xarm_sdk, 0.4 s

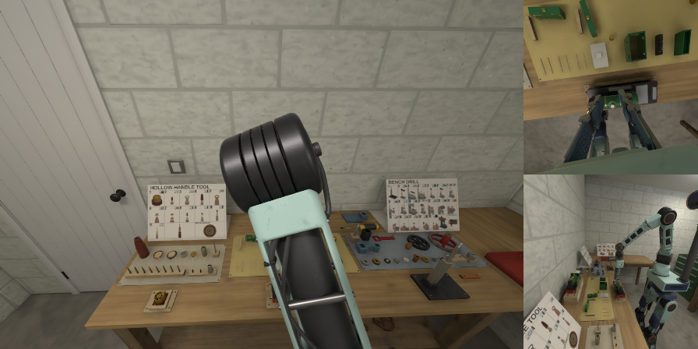R 434 5 166, 1 -2 -100, 14 -99 2, 35. Base. Camera 10 132 760, 88 -3 -48, -3 -100 0
arm.set_servo_cartesian([434.0, 4.6, 165.8, 179.0, -0.6, 7.9])
arm.set_gripper_position(217)
base.move(0.0, 0.0, 0.0)

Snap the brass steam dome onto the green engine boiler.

arm.set_servo_cartesian([503.8, -83.7, 144.3, 179.1, -0.3, 27.1])
base.move(0.1, 0.1, 0.0)
